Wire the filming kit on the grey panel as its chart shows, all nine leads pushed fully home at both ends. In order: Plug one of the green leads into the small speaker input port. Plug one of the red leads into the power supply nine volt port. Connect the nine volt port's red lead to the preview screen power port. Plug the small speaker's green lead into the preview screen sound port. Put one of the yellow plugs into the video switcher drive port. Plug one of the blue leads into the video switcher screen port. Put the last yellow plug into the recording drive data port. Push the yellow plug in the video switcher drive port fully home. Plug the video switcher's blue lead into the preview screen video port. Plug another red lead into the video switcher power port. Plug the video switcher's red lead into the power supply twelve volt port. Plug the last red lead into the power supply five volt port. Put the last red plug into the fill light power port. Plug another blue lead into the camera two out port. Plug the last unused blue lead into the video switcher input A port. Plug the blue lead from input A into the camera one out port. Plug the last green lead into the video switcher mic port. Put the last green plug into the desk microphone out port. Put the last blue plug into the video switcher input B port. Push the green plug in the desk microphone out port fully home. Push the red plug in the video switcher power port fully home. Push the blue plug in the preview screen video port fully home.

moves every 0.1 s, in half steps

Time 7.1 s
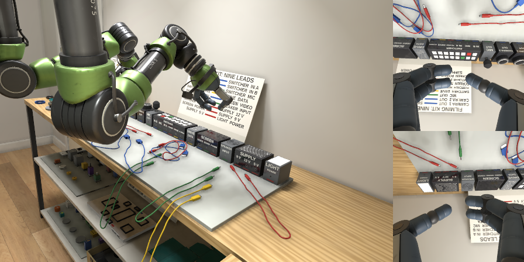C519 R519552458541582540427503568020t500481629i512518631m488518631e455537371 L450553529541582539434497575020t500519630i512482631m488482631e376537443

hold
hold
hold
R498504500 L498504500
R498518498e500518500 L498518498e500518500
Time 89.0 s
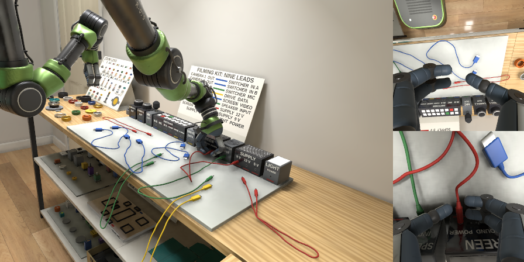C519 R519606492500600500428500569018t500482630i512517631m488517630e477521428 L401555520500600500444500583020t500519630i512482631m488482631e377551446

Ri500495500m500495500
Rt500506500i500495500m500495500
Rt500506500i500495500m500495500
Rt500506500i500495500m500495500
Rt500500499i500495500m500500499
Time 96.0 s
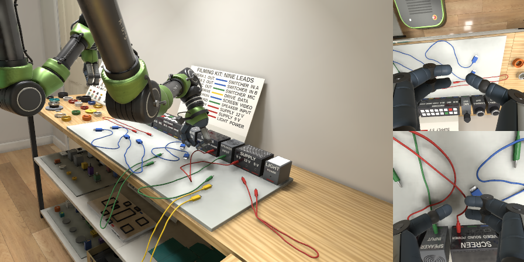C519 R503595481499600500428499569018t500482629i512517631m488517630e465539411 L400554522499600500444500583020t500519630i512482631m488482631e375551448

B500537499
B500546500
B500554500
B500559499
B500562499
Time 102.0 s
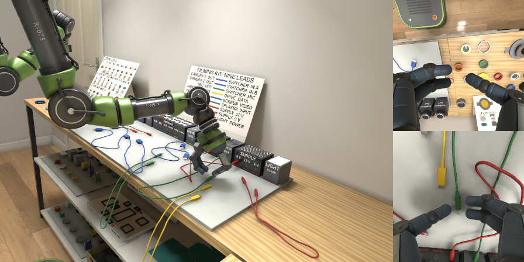C519 R516605449500600500416500554020t500481629i512518631m488518630e422549425 L351555573500600500445500583020t500519630i512482631m488482631e327551499

R498530496
R498522498
R498512498
hold
hold
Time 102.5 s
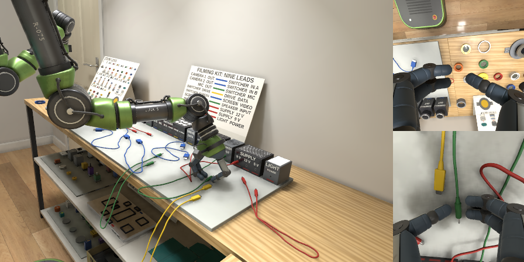C519 R517609448500600500415500553020t500481629i512518631m488518630e422549425 L351555573500600500445500583020t500519630i512482631m488482631e327551499

hold
Rt500504500i500495500m500495500
hold
Rt500504500i500495500m500495500
Rt500504500i500495500m500495500
R496502500t500504501i500495500m500495500
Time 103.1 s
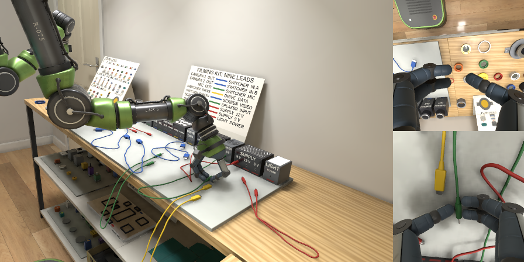C519 R517609448500600500415500553009t500485629i512512631m488511631e422549425 L351555573500600500445500583020t500519630i512482631m488482631e327551499

Rt500504501i500495500m500495500
Rt500504500i500495500m500495500
Rt500500499i500495500m500501500
Rt500504497i500498498m500498498
Rt500511493i500494495m500493495
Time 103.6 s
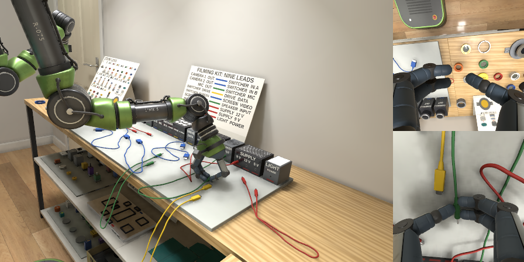C519 R516609448500600500415500553004t500487629i512508631m488508630e422549425 L351555573500600500445500583020t500519630i512482631m488482631e327551499

Rt500516490i500490493m500488493
Ri500489493
R498498500t500514491
R498492500t500514491i500488493m500488493
R498484500
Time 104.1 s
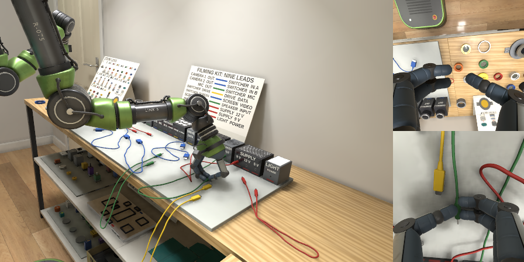C519 R516609449500600500415500553001t500490627i512508631m488508630e422549425 L351555573500600500445500583020t500519630i512482631m488482631e327551499

R498474500
R498466498
R498458498
R500454498
R500454500
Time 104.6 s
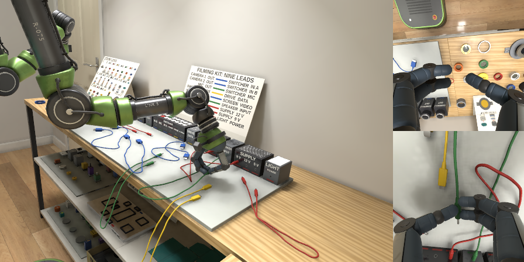C519 R516602448500600500415500553000t500491626i512508631m488508630e421549425 L351555573500600500445500583020t500519630i512482631m488482631e327551499

R500462500
R498474500
hold
hold
hold
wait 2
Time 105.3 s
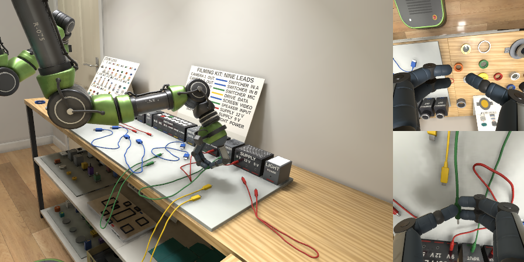C519 R516598449500600500415500553000t500491626i512508631m488508630e422549425 L351555573500600500445500583020t500519630i512482631m488482631e327551499

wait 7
R496486502500506500500
R492472506500514500500
R488452510500524500500
R483440515500532500500
R473434529500534500500
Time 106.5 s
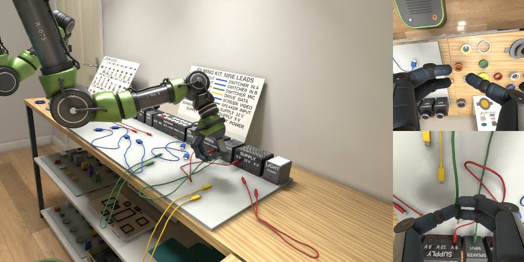C519 R515591450500600500422500563000t500491626i512508631m488508630e423548426 L351555573500600500445500583020t500519630i512482631m488482631e327551499

R460438549500532500500
R441452578500522500500
R430470604
R433498622498502498500
R449522626494496494500
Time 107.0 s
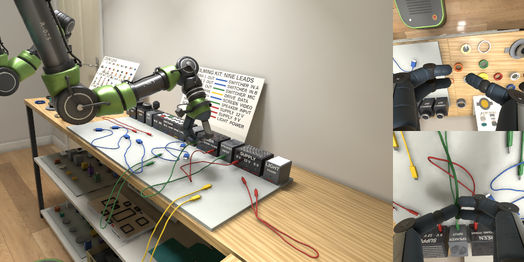C519 R504585467501600499430501571000t500491626i512508631m488508630e422548430 L351555573500600500445500583020t500519630i512482631m488482631e327551499

R470548619492494490500
R486566606490492488500
R499572588492492488500
R507572574494492490500
R514564559496494494500
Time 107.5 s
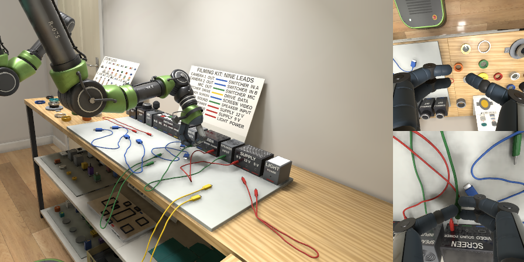C519 R503598486509599493427511568000t500491626i512508631m488508630e424546439 L351555573500600500445500583020t500519630i512482631m488482631e327551499

R518554545498496496500
R521542535
R519532525
hold
R506508506
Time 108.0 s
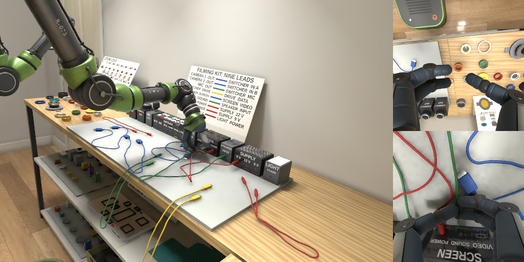C519 R506605493510599493426512567000t500491626i512508631m488508630e429542445 L351555573500600500445500583020t500519630i512482631m488482631e327551499

hold
hold
hold
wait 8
R502500506500498498500
R505500514502498496500
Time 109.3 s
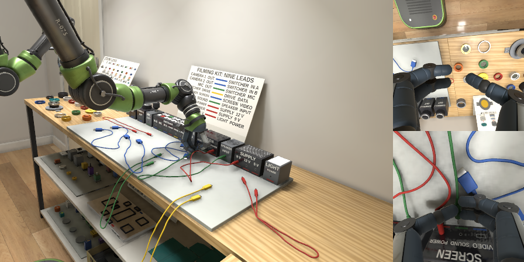C519 R507605493510599493426512566000t500491626i512508631m488508630e429542446 L351555573500600500445500583020t500519630i512482631m488482631e327551499

R511500520
R517498523
R517498519
R515498517
R512498510
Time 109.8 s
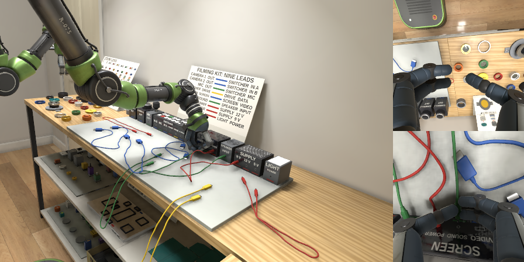C519 R510606497511599494426513566000t500491626i512508631m488508630e432540449 L351555573500600500445500583020t500519630i512482631m488482631e327551499

R512496510
R510496508
R508496508
R508496506
R510494508
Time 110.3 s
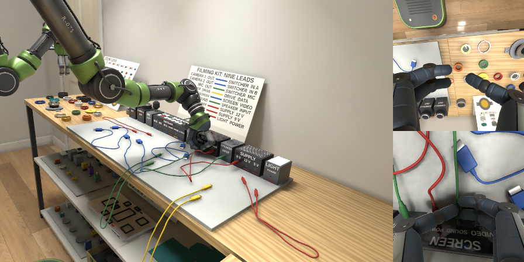C519 R511605499511599494426513566000t500491626i512508631m488508630e434538451 L351555573500600500445500583020t500519630i512482631m488482631e327551499

R510494508
R512494510
R512496510
R512494510
R514494513
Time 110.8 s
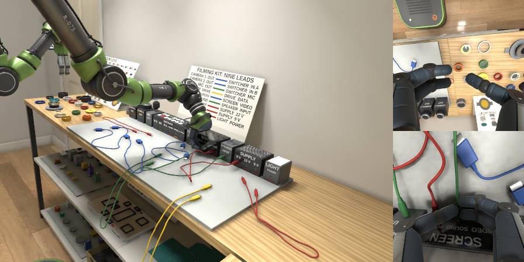C519 R512605500511599493426513566000t500491626i512508631m488508630e435537453 L351555573500600500445500583020t500519630i512482631m488482631e327551499

R515494515
R517496517
R515496515
R514494513
R514492513
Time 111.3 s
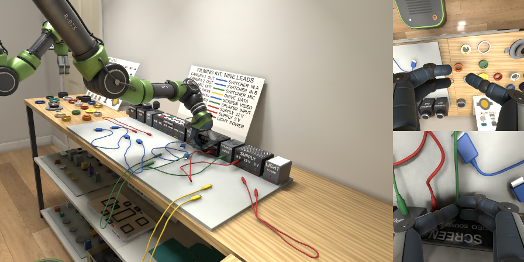C519 R513605501511599493426513566000t500491626i512508631m488508631e437536454 L351555573500600500445500583020t500519630i512482631m488482631e327551499

hold
R512492510
R506494504 L502500500
R498494498
R494494496
R492496494
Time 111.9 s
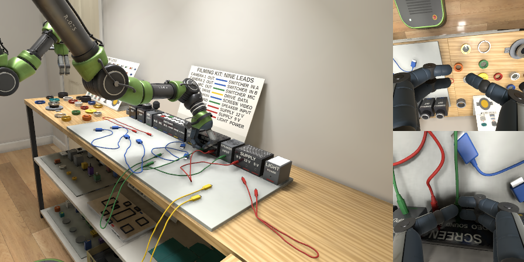C519 R513605501512599494426513566000t500491626i512508631m488508631e436537453 L351555573500600500445500583020t500519630i512482631m488482631e327551499

hold
hold
hold
hold
hold
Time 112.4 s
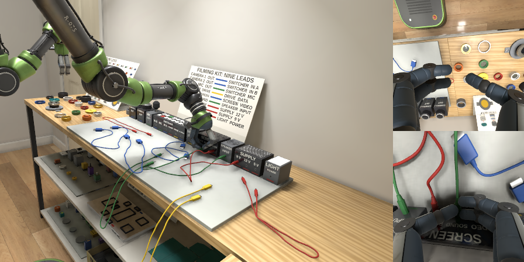C519 R513605501512599494426513566000t500491627i512508631m488508631e435537453 L351555573500600500445500583020t500519630i512482631m488482631e327551499

R496498496i500487492m500487492
R498498498t500508495i500492494m500492494
Rt500499500i500501498m500501498
Rt500492503i500508500m500508500
Rt500491503i500509500m500509500
Rt500492503m500508501
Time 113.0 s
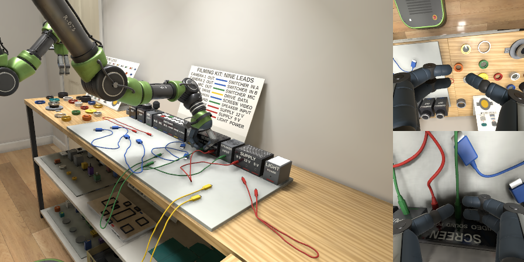C519 R513605500512599494426513566015t500483629i512515631m488515630e435537453 L351555573500600500445500583020t500519630i512482631m488482631e326551499

Rt500497501i500503500m500503500
hold
hold
hold
R492482492t500498500i500502500m500502500
R485466483
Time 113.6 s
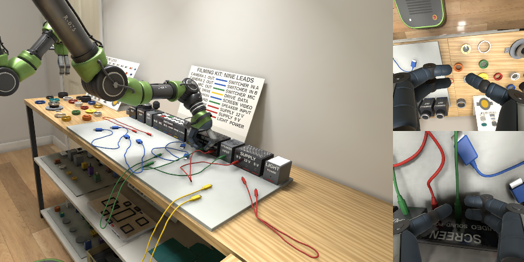C519 R513604500512599494426513566019t500481630i512517631m488517630e435537453 L351555573500600500445500583020t500519630i512482631m488482631e327551499

R471450469i500502500m500502500
R462442451500502502500
R463444423
R472448393500506504500
R485458367502506506500
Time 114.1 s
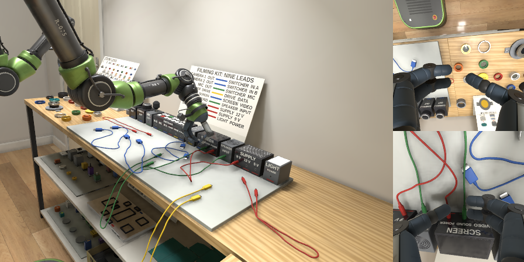C519 R507594490511599494427512567022t500480630i512519631m488519630e428544443 L351555573500600500445500583020t500519630i512482631m488482631e327551499

R496468348504508508500
R500478338504508508500
R502486332504508508500
R502494334504508508500
R504500336504508508500
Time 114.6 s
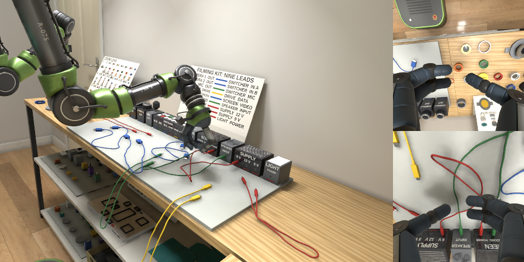C519 R507590460505600497430506571022t500480630i512519631m488519630e420549428 L351555573500600500445500583020t500519630i512482631m488482631e327551499

R504506346502508506500
R503510358502508504500
R501514374502506504500
R502516388502506504500
R499516406
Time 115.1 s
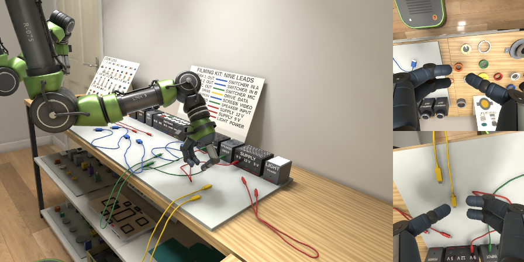C519 R508592433501600499433501574022t500480630i512519631m488519630e414551420 L351555573500600500445500583020t500519630i512482631m488482631e327551499

R501516422502504502500
R498514438
R498510452
R497506470500502500500
hold
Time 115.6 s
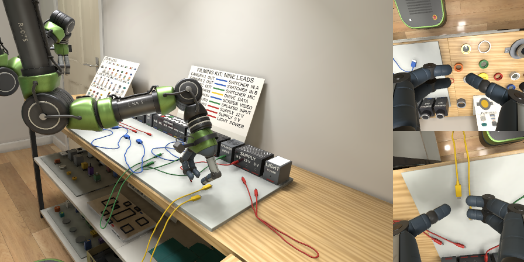C519 R508595421500600500434500575022t500480630i512519631m488519630e412551418 L351555573500600500445500583020t500519630i512482631m488482631e327551499

hold
hold
hold
R496508498
R492518496500498500500
R488532496500496500500
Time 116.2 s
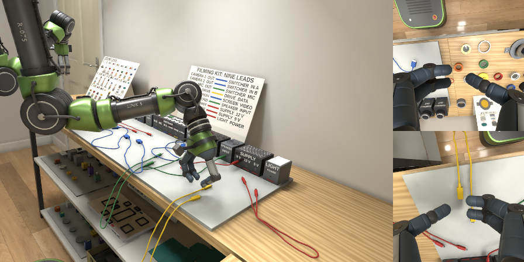C519 R507597420500600500434500576022t500480630i512519631m488519630e412551418 L351555573500600500445500583020t500519630i512482631m488482631e327551499

R484540493
R486546495500496500500
R486548495500496500500
R492544498
R494538498
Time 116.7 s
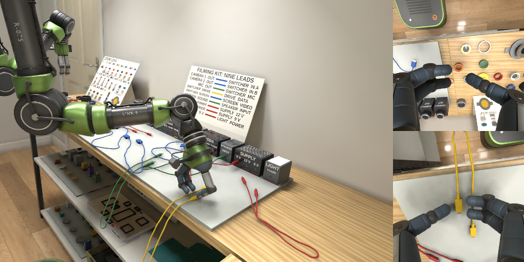C519 R505606419499600500433500574022t500480630i512519631m488519630e409551417 L351555573500600500445500583020t500519630i512482631m488482631e327551499

R498530498
R498522498
R498514498
R498506500
hold
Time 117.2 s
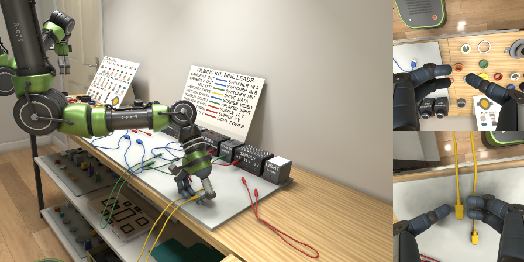C519 R505609419500600500432500574023t500480630i512519631m488519630e408551417 L351555573500600500445500583020t500519630i512482631m488482631e327551499

hold
hold
hold
hold
hold
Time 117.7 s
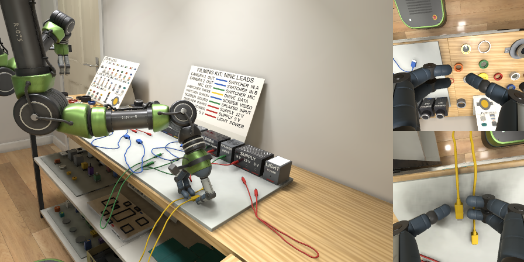C519 R505609419500600500432500574023t500480630i512519630m488519630e408551417 L351555573500600500445500583020t500519630i512482631m488482631e327551499

Rt500499500
hold
Rm500500501
hold
hold
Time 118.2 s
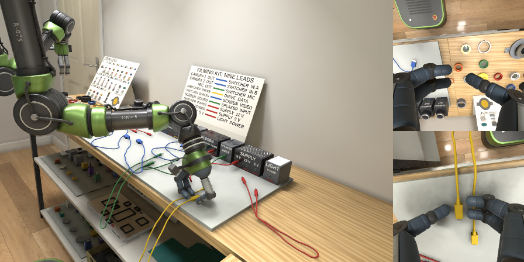C519 R505609419500600500432500574023t500479629i512519630m488519631e408551417 L351555573500600500445500583020t500519630i512482631m488482631e327551499

Ri500501501
hold
R498500500498500502500m500501501
R498496500494500506500
R498492500488500512500
R498492500485500515500
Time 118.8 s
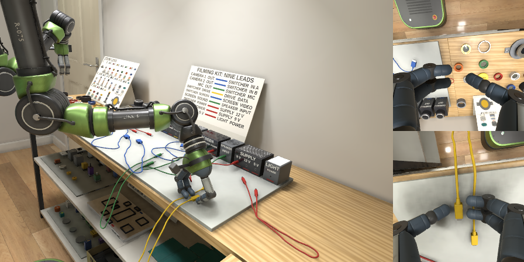C519 R505609419497600498432500574023t500479629i512520631m488519631e410551418 L351555573500600500445500583020t500519630i512482631m488482631e327551499

R498494500485500515500
R498502500t500501500m500501500
R500504500i500500499m500500499
hold
hold
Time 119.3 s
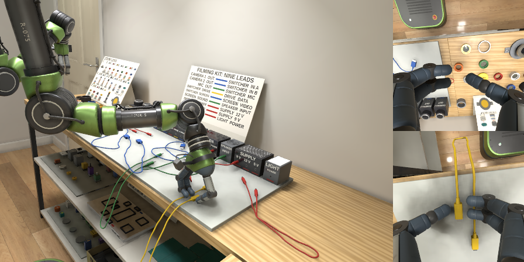C519 R505609419490599491432500574023t500480629i512520630m488520630e414551419 L351555573500600500445500583020t500519630i512482631m488482631e327551499

hold
hold
hold
hold
hold
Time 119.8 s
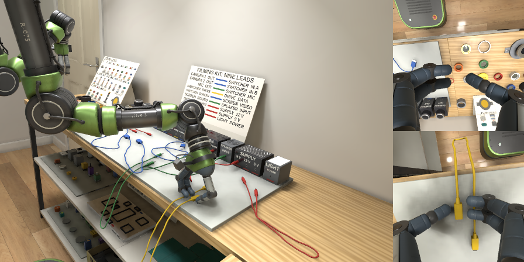C519 R505609419490599491432500574023t500480629i512520630m488520630e414551419 L351555573500600500445500583020t500519630i512482631m488482631e327551499

Rt500501500i500499500m500499500
Rt500505500i500495500m500495500
hold
Rt500505500i500495500
Rt500505500i500495500m500495500
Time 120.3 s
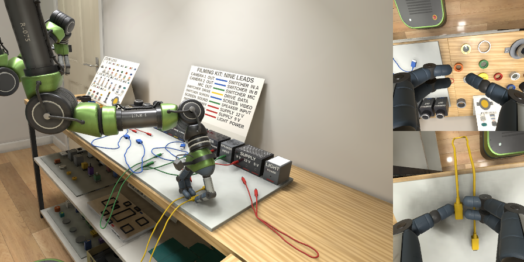C519 R505609419490599491432500574013t500485629i512514630m488515630e414551419 L351555573500600500445500583020t500519630i512482631m488482631e327551499

Rt500505500i500495500m500495500
Rt500505500i500495500
Rt500502499i500499499m500499499
Rt500504498i500497499m500497499
Rt500505497
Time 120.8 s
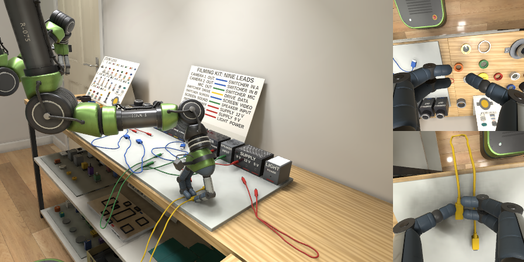C519 R505609419490599491432500574008t500488630i512512630m488513631e414551419 L351555573500600500445500583020t500519630i512482631m488482631e327551499

Ri500497499m500496499
R498498500
R498496500
R498494500
R498490500
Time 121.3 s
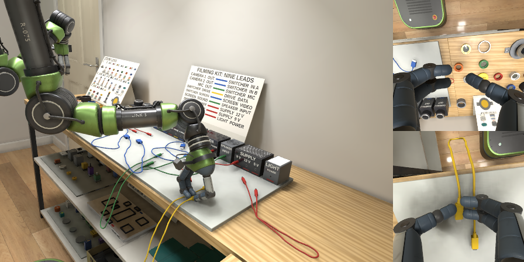C519 R505608419490599491432500574006t500489629i512511630m488513631e414551419 L351555573500600500445500583020t500519630i512482631m488482631e327551499

R498484498
R498476498
R498466498
R498458500
R498454500
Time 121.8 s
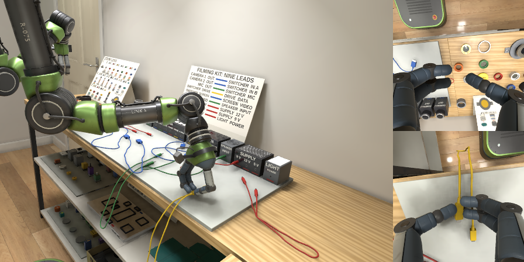C519 R505603419491599491432500574006t500489629i512511631m488513632e414551419 L351555573500600500445500583020t500519630i512482631m488482631e327551499

R498454500
R498464498
hold
hold
hold
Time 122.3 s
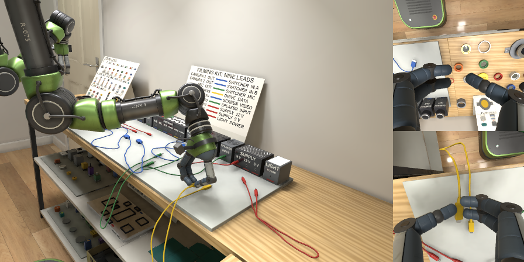C519 R505598419490599491432500574006t500489629i512511631m488513632e414551419 L351555573500600500445500583020t500519630i512482631m488482631e327551499

hold
hold
R498498500
hold
hold
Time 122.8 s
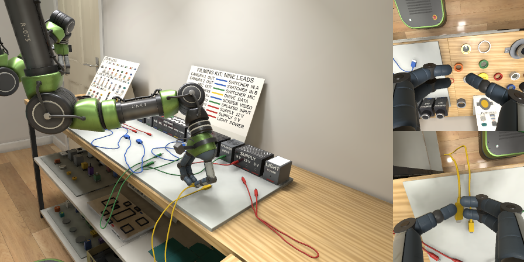C519 R505598419490599491432500574006t500489629i512511631m488513632e414551419 L351555573500600500445500583020t500519630i512482631m488482631e327551499

hold
hold
hold
hold
R498498500500498500500
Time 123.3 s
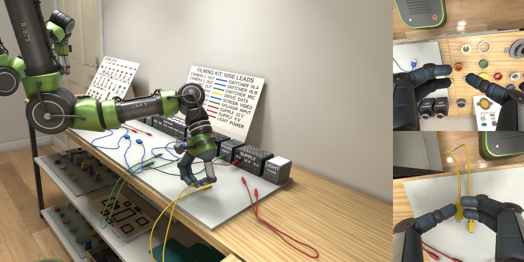C519 R505598419490599491432500574006t500489629i512511631m488513632e414551419 L351555573500600500445500583020t500519630i512482631m488482631e327551499

R498496510502492498500t500505498i500496498m500495497
R495492522506484494500t500506497m500494497
R491488538508474492500
R486486552512466490500
R481484569514460489500i500495498
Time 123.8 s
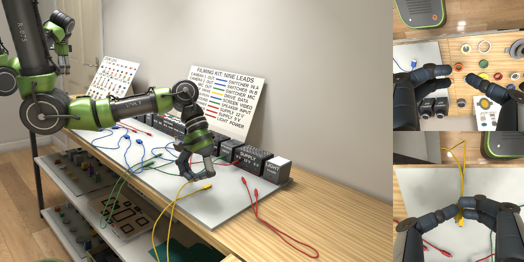C519 R504596425495600495423500564001t500492627i512508629m488513631e411551418 L351555573500600500445500583020t500519630i512482631m488482631e327551499

R477484587514458489500t500501500i500499500
R470486607510460492500
R463486625506464496500
R459488639504468498500
R455488644502470500500
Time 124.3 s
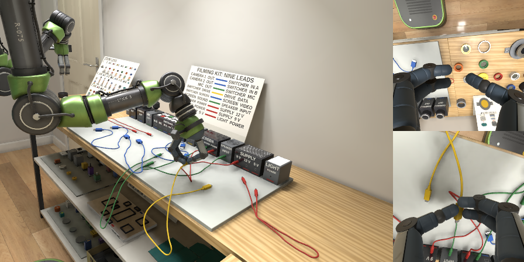C519 R498594448500600499409500542001t500492628i512507629m488512631e405551418 L351555573500600500445500583020t500519630i512482631m488482631e327551499

R455490644502472500500t500502499
R453490644502476500500i500499500m500494497
R449494640502490500500t500503498i500499499m500493496
R443498638502504500500t500503499
R437502636502516500500i500498500
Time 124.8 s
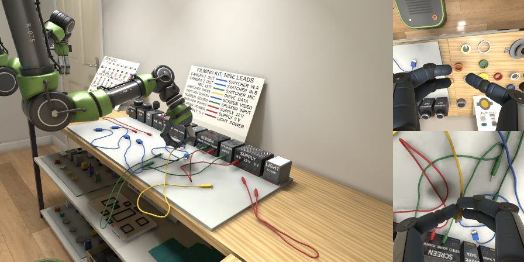C519 R489593475501600499406501534000t500492628i512507628m488512632e409551423 L351555573500600500445500583020t500519630i512482631m488482631e327551499

R433506636502524502500
R431506634502530502500
R433506634502532502500
R435506630502532504500
R441508628504530508500
